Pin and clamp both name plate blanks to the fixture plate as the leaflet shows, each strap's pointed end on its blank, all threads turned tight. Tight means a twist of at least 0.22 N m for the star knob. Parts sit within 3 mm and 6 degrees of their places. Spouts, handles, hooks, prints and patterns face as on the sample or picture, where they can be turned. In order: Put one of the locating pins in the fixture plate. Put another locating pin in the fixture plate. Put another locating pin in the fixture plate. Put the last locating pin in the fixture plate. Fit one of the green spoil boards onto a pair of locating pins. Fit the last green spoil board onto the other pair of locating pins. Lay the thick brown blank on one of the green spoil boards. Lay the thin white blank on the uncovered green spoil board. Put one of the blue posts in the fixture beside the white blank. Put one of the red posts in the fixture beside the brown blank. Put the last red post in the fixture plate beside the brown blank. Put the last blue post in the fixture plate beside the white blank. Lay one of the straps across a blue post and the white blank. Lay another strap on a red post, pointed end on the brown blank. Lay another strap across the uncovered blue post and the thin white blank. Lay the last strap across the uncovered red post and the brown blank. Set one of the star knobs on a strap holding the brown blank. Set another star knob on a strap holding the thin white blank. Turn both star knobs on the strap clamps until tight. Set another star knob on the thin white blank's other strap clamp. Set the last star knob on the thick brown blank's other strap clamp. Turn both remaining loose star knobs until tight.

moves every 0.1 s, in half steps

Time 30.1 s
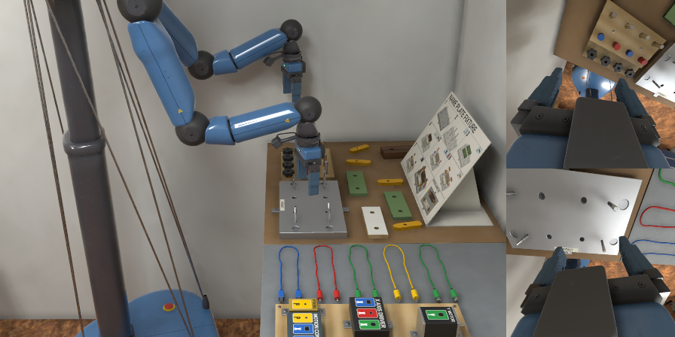C526 R532711655500600500524500403094e453663655 L528685772500600500524500403094e452651765

L500500500500500500460
R498494499 L500496500501500498460
R497484497499500497500 L500492500500500494460
R494466493500502494500 L500492500500500494500
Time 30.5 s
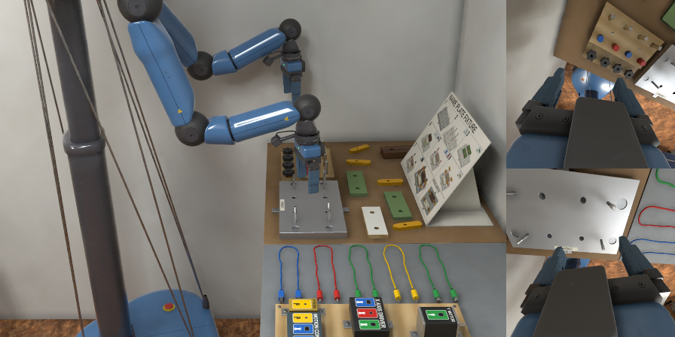C526 R532709654501600500524499403094e453664655 L528685772503600500524500403080e451652765

R491446490500504489500 L500494500500500496460
R489434489499504487500 L500498500501500498460
R490432487500504485500 L498500499500500500472
R491444490500502489500
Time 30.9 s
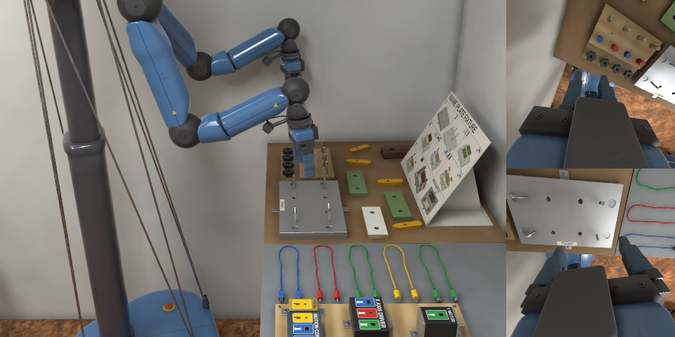C526 R530695652512599500521497402094e449665655 L528684772504600500524499403030e451652765

R494464493500502494500 L500498500
R497482497
R501494498
hold
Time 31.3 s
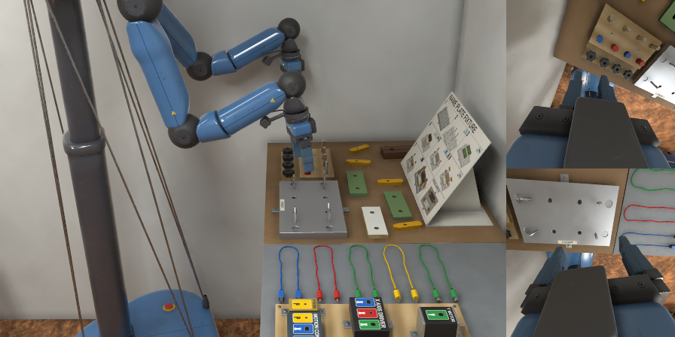C526 R530691651514599500520497402094e448665654 L528684772504600500524499403030e451652765

hold
hold
B501501497
B505502490
B510504479
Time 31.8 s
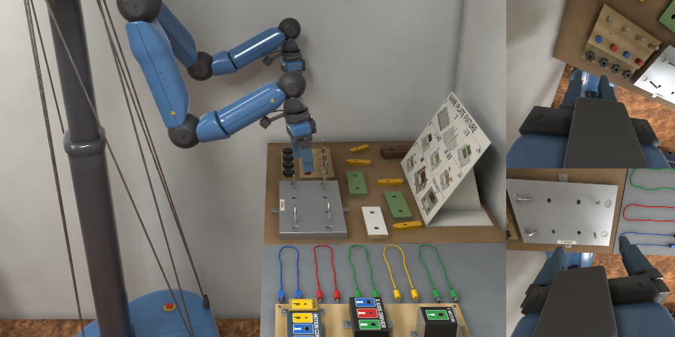C526 R529691650514599499519497402094e448665654 L529684771504600500523499403030e452652765

B515505469
B520507460
B524509452
B528510444
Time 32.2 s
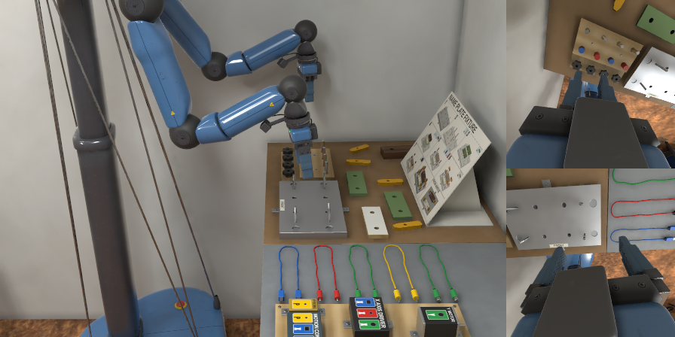C526 R530691639513599498507497400094e450665653 L544684759504600500511499401030e466652762

B530510438
L500500500 B532510434
B533511432
B534511430
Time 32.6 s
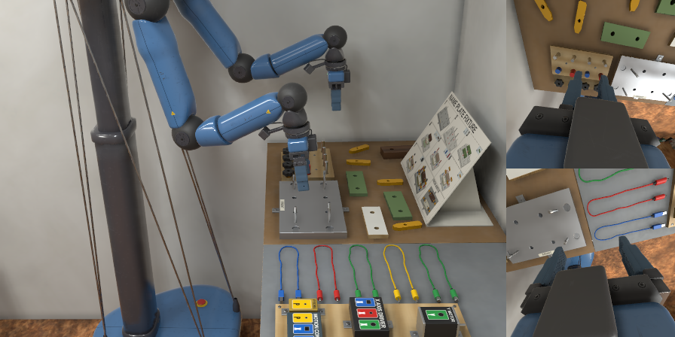C526 R527691621513599495487497401094e451665650 L565684736504600499491499400030e490652754

B534511430
B533511432
B532511436
B529510440
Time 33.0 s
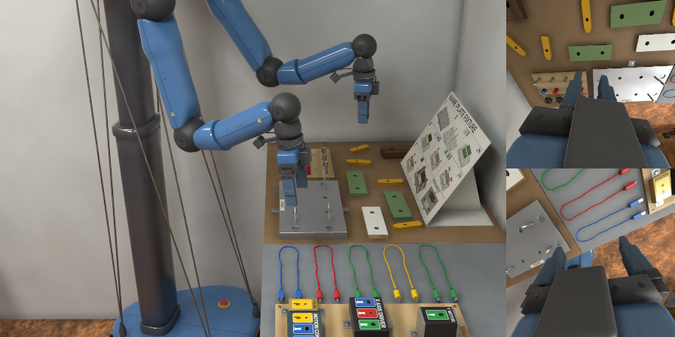C526 R521691603511599493467497406094e453665647 L582684708503600498471499404030e512652741

B526509446
B522508454
B518506463
B513505472
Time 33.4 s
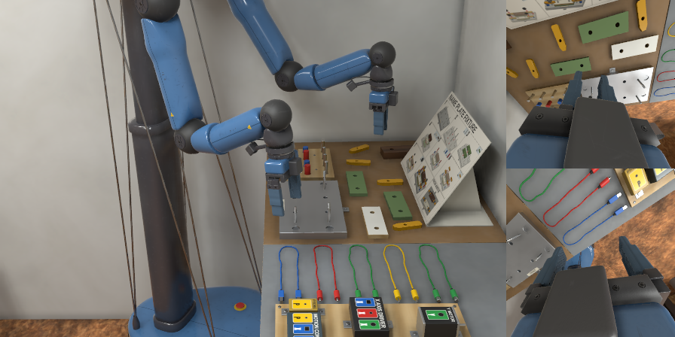C526 R515692591510599491454497411094e453665645 L590684686503600498457499410030e525652729

B508503482
R497498503498500499500
hold
hold
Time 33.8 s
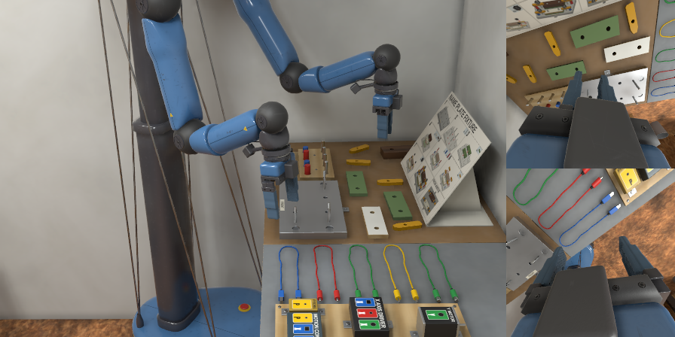C526 R513692589510599490451497413094e453665645 L591684681503600498454499411030e527652726

hold
hold
hold
hold
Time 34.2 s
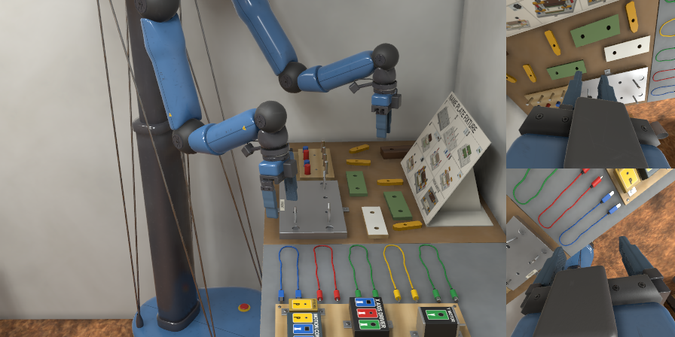C526 R512691589510599490451496413094e453665645 L591684681503600498454499411030e527652726

R500508500e500508500 L500508500e500508500
R497522501e500524500 L497522501e500524500
R497538501e500538500 L497538501e500538500
R500548500e499544502 L500548500e499544502
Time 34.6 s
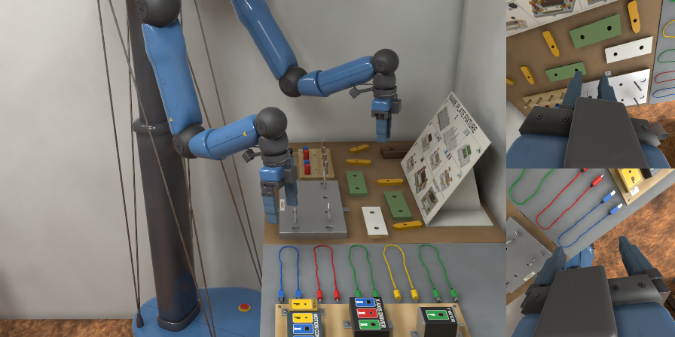C526 R512696589510599490451496413094e453670645 L590689681503600498454499411030e527657726

R502550501e497544501 L500550500e497544501
R500546500e499542502 L500546500e499542502
R500540500e500540500 L500540500e500540500
R499532502e501540498 L500532500e503538499
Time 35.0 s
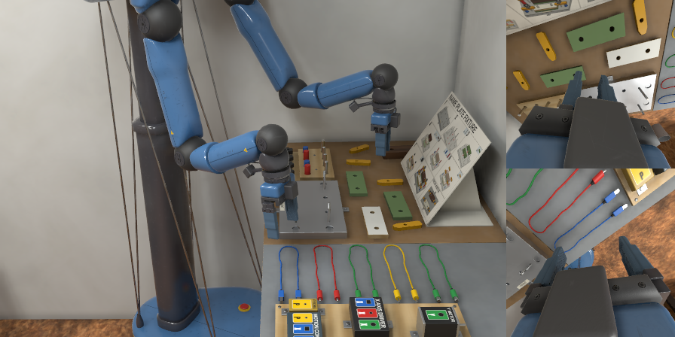C526 R512707589510599490451496413094e452679645 L591700681503600498454499411030e527666726

R499520502e503532497 L500520500e503532497
hold
hold
hold
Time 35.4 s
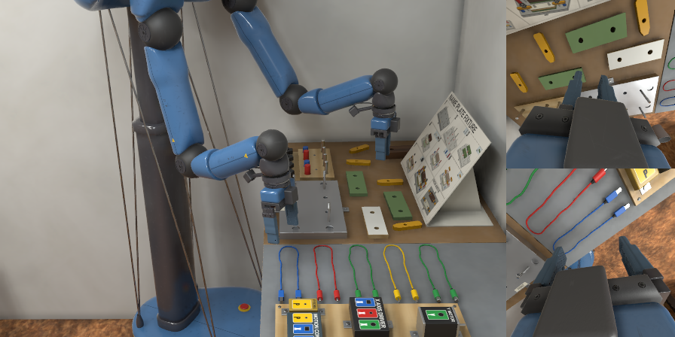C526 R512709589510599490451496413094e453683645 L591702681503600498454499411030e528670726

hold
hold
L492504510498500499500
L483508521499500497500
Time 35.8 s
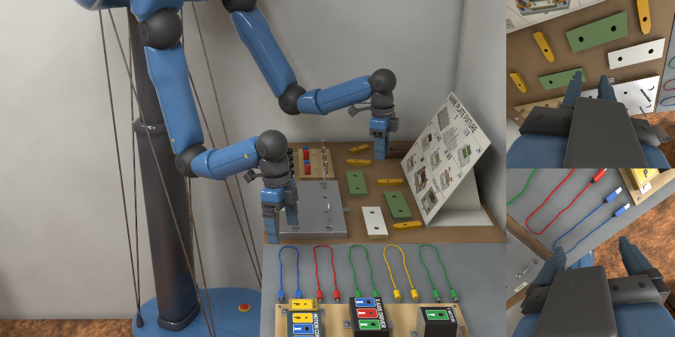C526 R512710589510599490451496413094e453683645 L590703682504600497454499411030e527671727

L466516540498502495500
L452522558496504494500
L443528570
L439530574499502497500
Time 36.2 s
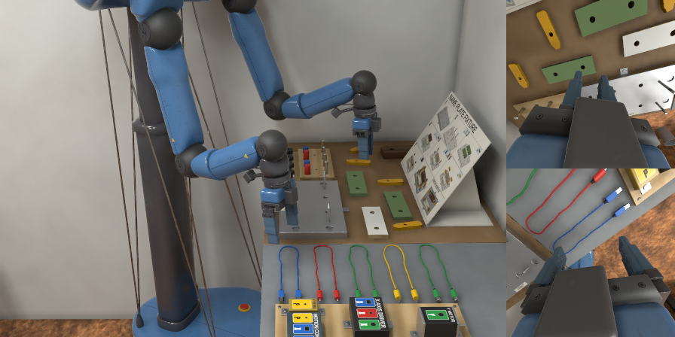C526 R512709589510599490451496413094e453683645 L579708695507600495452499412030e515679737

L437532576501504498500
L436532577504504502500
L437530576505504504500
L437530576504504506500
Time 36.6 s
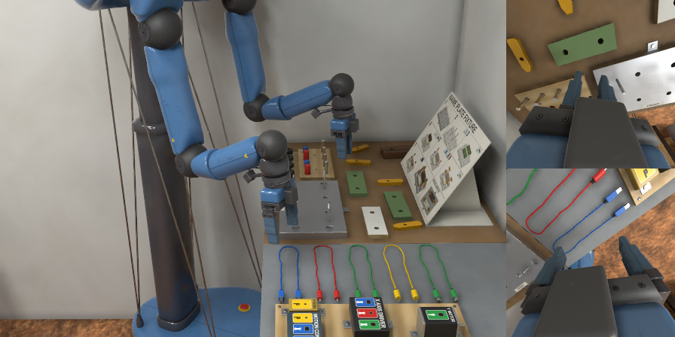C526 R512709589510599490451497413094e453683645 L565715712506600496450500414030e498685749

L438530572505502509500
L445526566505502509500
L461518547504502506500
L476512527503502503500
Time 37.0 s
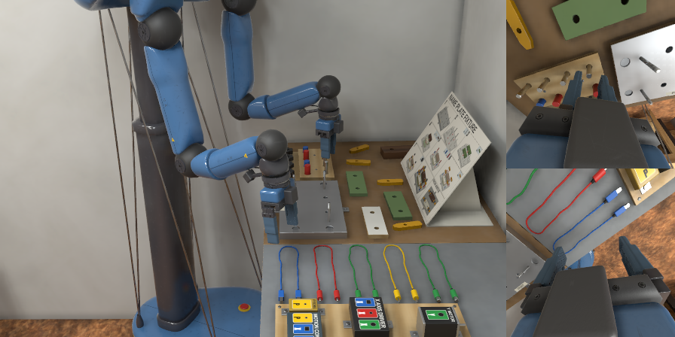C526 R512709589510599490451496413094e453683645 L554719724501600499448500414030e485686756

L488506513
hold
hold
hold
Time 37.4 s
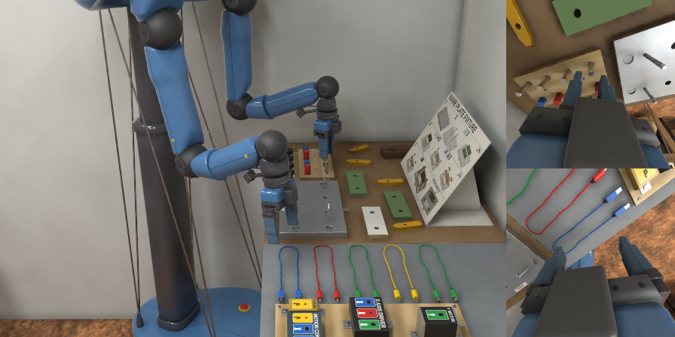C526 R512710589510599490451496413094e453683645 L554720725501600500448500415030e483685756

L500512500
L501526498502500501500
L501542498
L501552498
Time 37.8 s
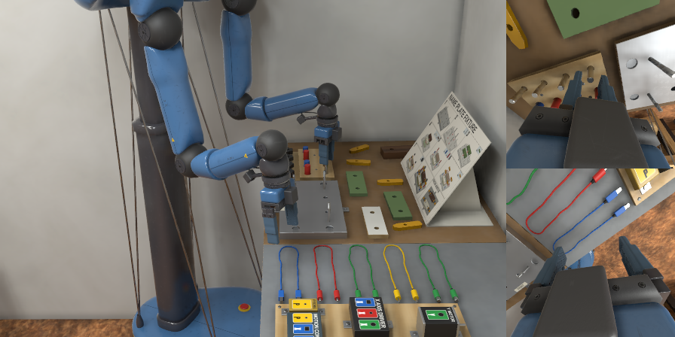C526 R512709589510599490451496413094e453683645 L554727725500600500448500415030e483685757

L500544500
L499526502
L499512502
hold
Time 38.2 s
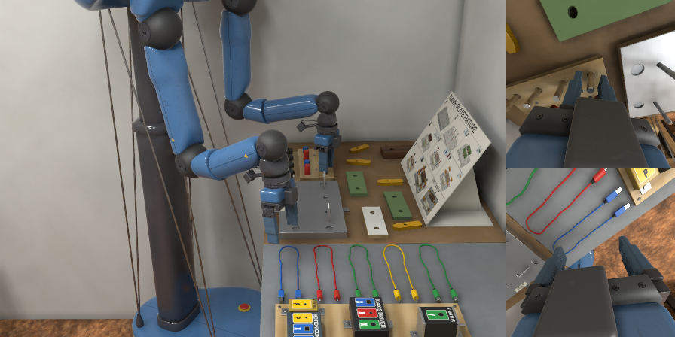C526 R512709589510599490451496413094e453683645 L554732725500600500448500415030e482685757

hold
L500498500500500500470
hold
L500500500
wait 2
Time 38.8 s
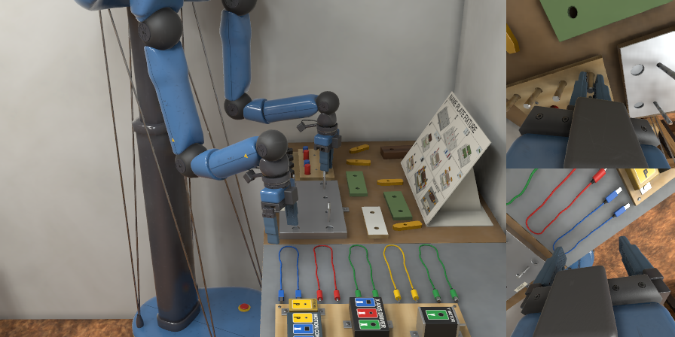C526 R512709589510599490451496413094e453683645 L554732725500600500448500415011e482685757

L500500500
hold
hold
L500488500
L499472497
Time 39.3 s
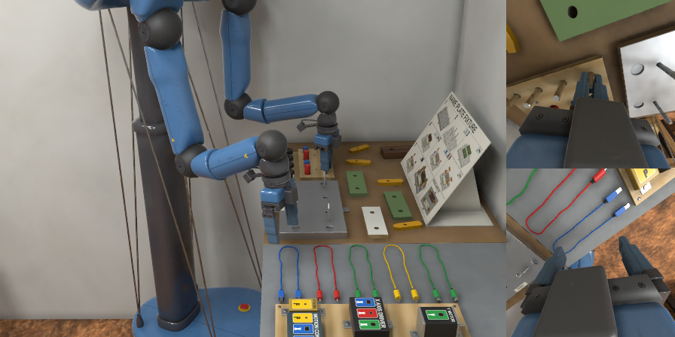C526 R512709589510599490451496413094e453683645 L554732725500600500448500415011e482685757

L498454484
L497440464
L496436440495500496500
L495440422491500490500
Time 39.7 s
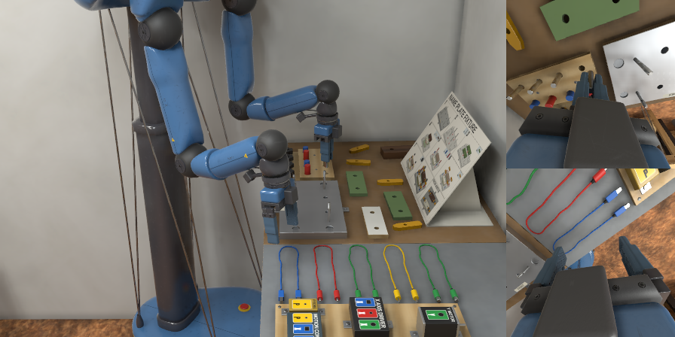C526 R512709589510599490451496413094e453683645 L553720718502600499448500415011e486686755

L496450410490500487500
L494462404490502492500
L491478401
L490498399498500504500
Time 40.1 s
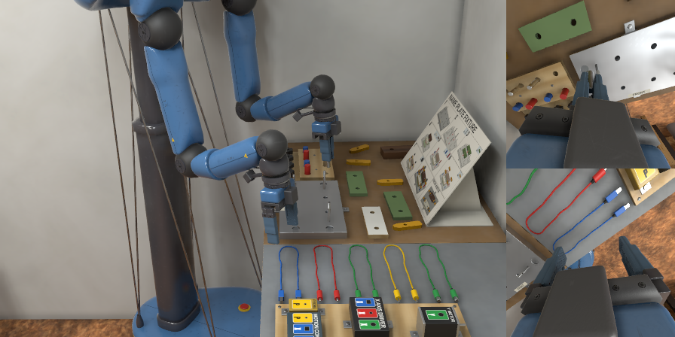C526 R512709589510599490451496413094e453683645 L552711697508599494447499415011e493685750

L489516400505500509500
L489526405509500510500
L489532405509500510500
L490534407506500507500
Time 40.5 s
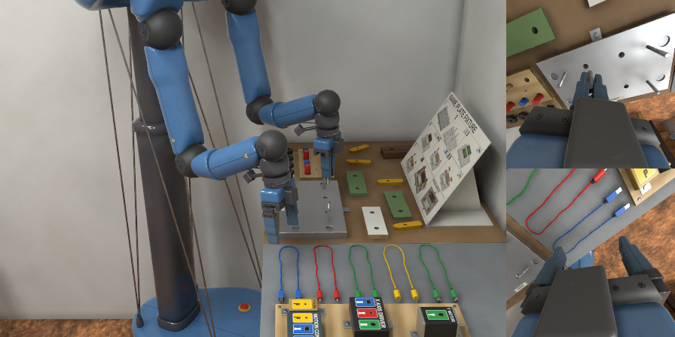C526 R512710589510599490451496413094e453683645 L549716675502600500448500415011e502682736

L492538414503502503500
L493540428
L495536455
L499528482
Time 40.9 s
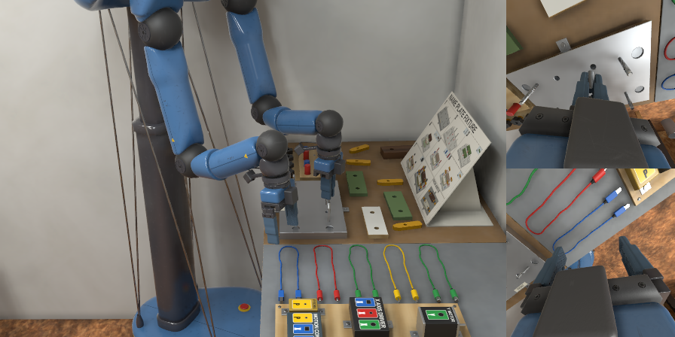C526 R512710589510599490451496413094e453683645 L548724660500600501447501415011e505678726

L501516498
hold
hold
L500500500
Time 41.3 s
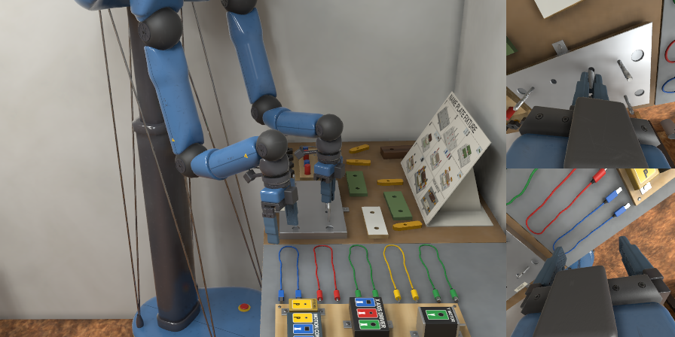C526 R512709589510599490451496413094e453683645 L548726660500600501447501415011e505679726

L500502500
L500504500
L498508499
L498510499497500501500
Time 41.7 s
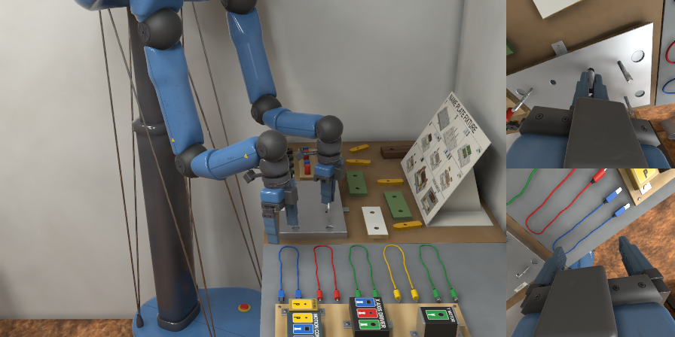C526 R512710589510599490451496413094e453683645 L548727659500600501447501415011e505679726

L500510500
L500508500
L500508500
L500510500
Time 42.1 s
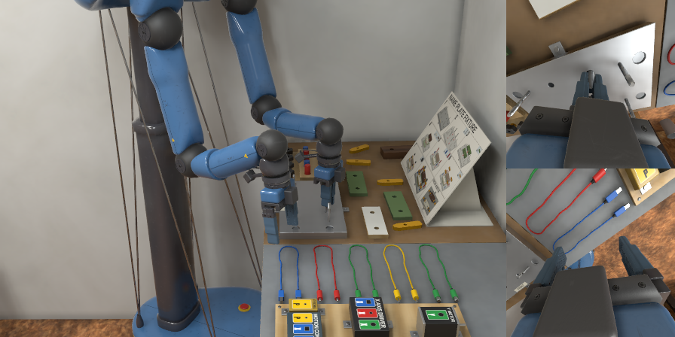C526 R512709589510599490451496413094e453683645 L548730659500600500447500415011e505679726

L499510502
L499512502
L499514502
L500516500
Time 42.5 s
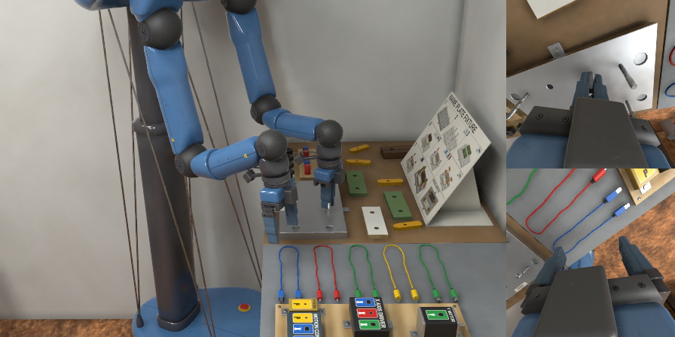C526 R512709589510599490451496413094e453683645 L548731659500600500447500415011e505679726

L500518500
L499518502
R501500498 L499518502
hold
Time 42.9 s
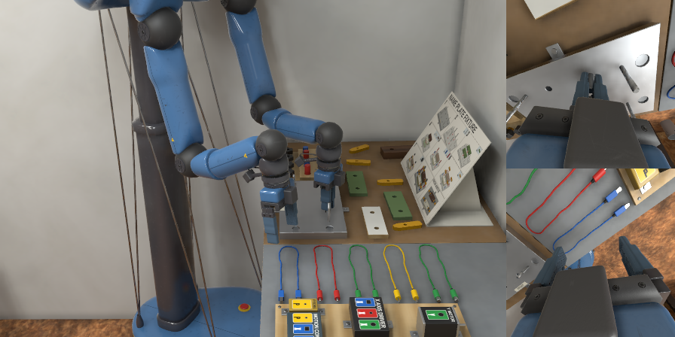C526 R512709589510599490451496413094e453683645 L548732659500600500447500415011e505679726

hold
hold
L499510502502500501513
L499504502
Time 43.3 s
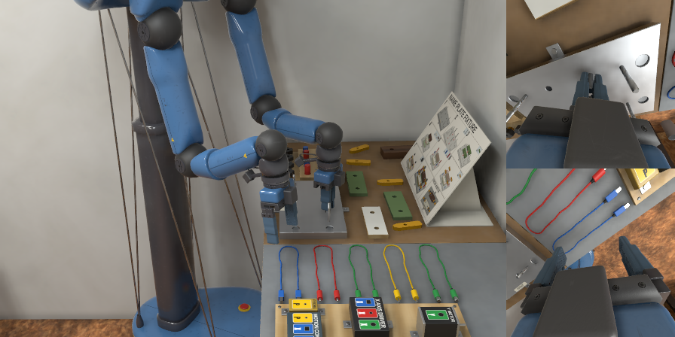C526 R512709589510599490451496413094e453683645 L548732659500600500447500415011e505679726

hold
hold
hold
hold
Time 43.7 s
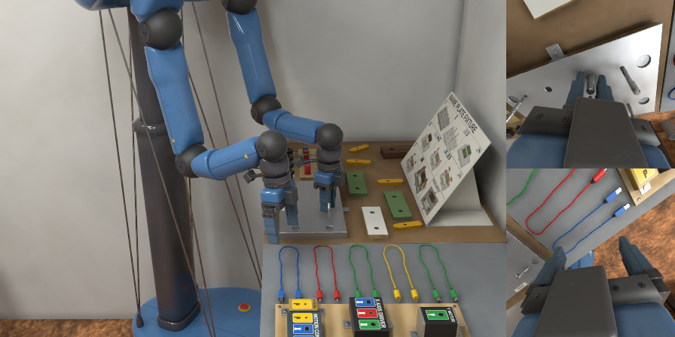C526 R512709589510599490451496413094e453683645 L548733659500600500447500415024e505679726

hold
L500498500
hold
hold
L500488500
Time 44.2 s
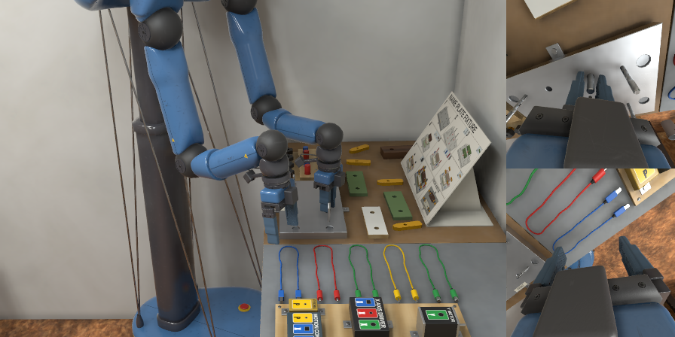C526 R512709589510599490451496413094e453683645 L548733659500600501447500415024e505679726

L500472500
L499446502
L500426506498500499506
L502422520496500498500
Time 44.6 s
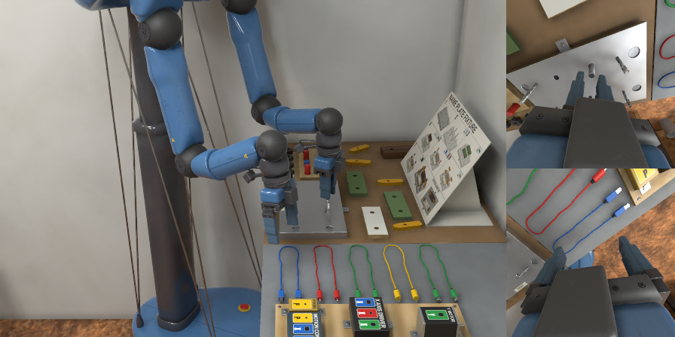C526 R512709589510599490451496413094e453683645 L548720660500600499447499415024e505679726

L505428541495500496500
L508446566492500492500
L510466586489500491500
L512482598489500489500
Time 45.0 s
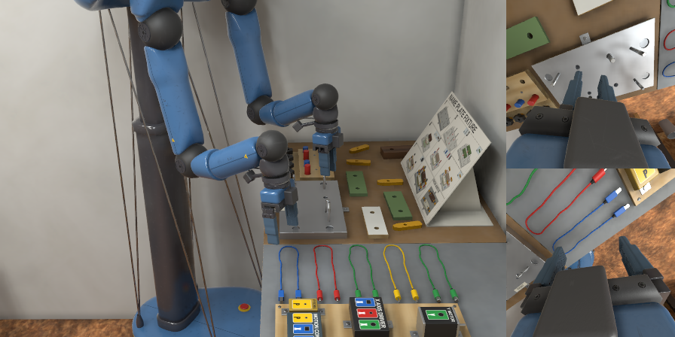C526 R512710589510599490451497413094e453683645 L550709676506599492447496415030e501682736

L510490601493500491500
L510496601499498493500
L509500599
L508506601503500497500
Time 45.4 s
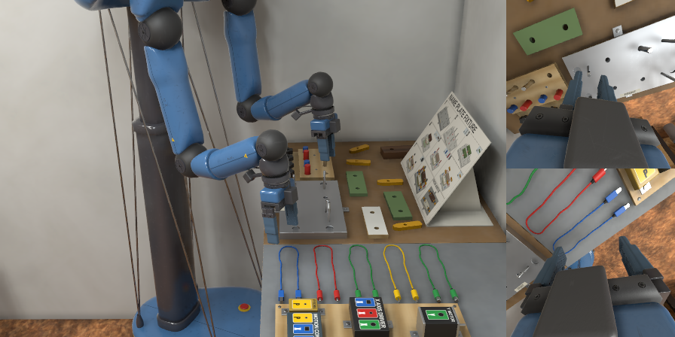C526 R512709589510599490451497413094e453683645 L552708698511599490447497415030e492685750

L509512603505500498500
L509514603506500500500
L508514603508500501500
L508516603507500503500
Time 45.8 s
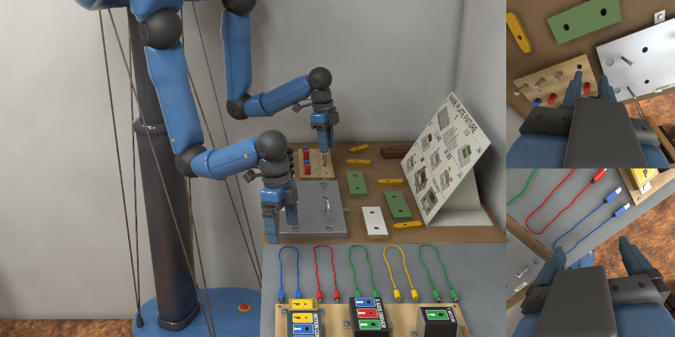C526 R512709589510599490451496413094e453683645 L553711720510599494447500415030e483685757

L509518599507500505500
L507528589508498508500
L504534575509498510500
L502534548508500512500
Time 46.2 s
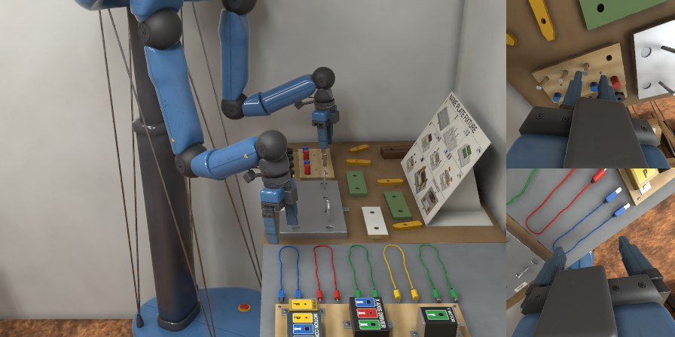C526 R512709589510599490451496413094e453683645 L554717738504600498447500415030e479685757

L500528522504500510500
L500514506502500505500
L499504502
hold
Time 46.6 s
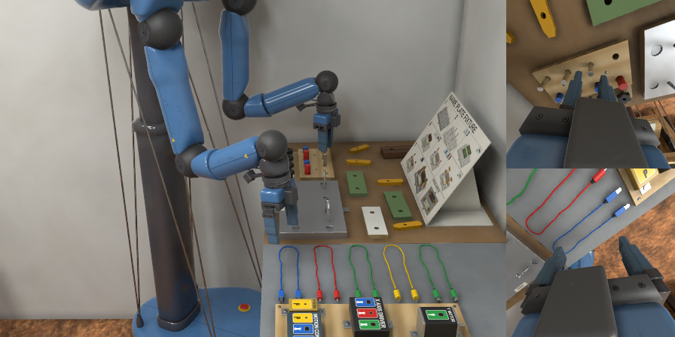C526 R512709589510599490451496413094e453683645 L554720739500600500447500415030e480685757

hold
L500512500
L500528500
L500544500
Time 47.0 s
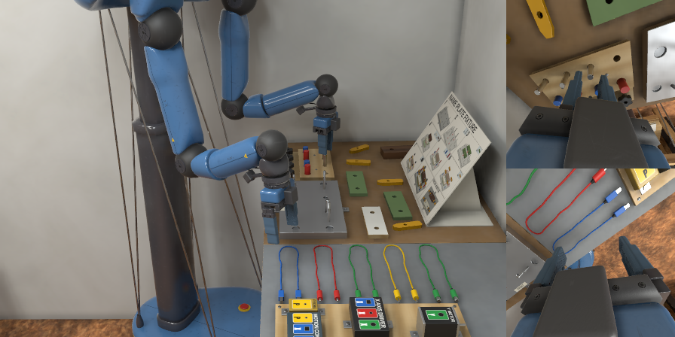C526 R512709589510599490451496413094e453683645 L554724739500600500447500415030e479685757

L500550500
L499542502
L499526502
L500512500
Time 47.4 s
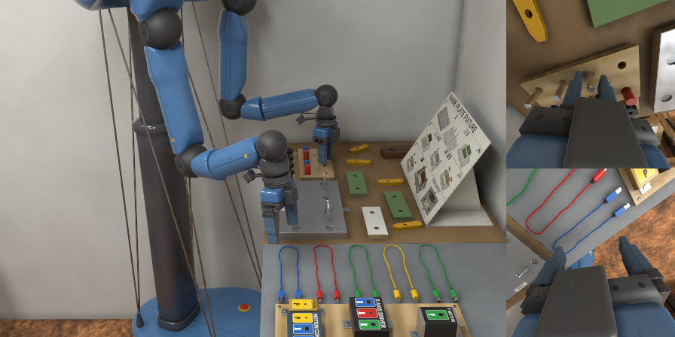C526 R512709589510599490451496413094e453683645 L554732740500600500447500415030e477685757

hold
hold
L500498500502500501470
L500500500
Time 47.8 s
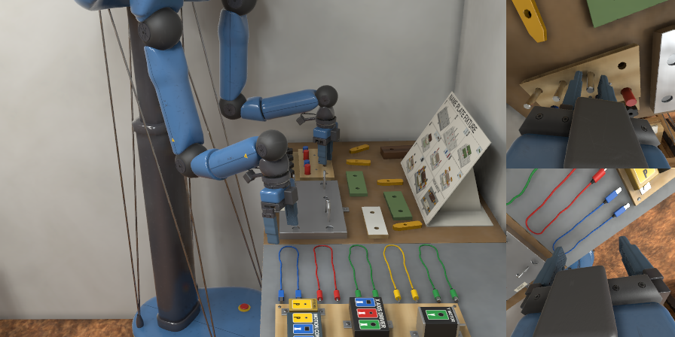C526 R512709589510599490451496413094e453683645 L554732739500600500447500415030e477685757

L500500500500500500500
L500500500
hold
hold
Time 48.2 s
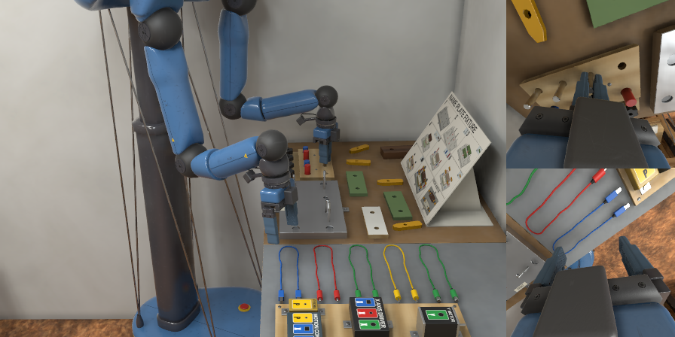C526 R512709589510599490451496413094e453683645 L554732739500600500447500415011e477685757

hold
hold
L500488500
L499472497
L499452487
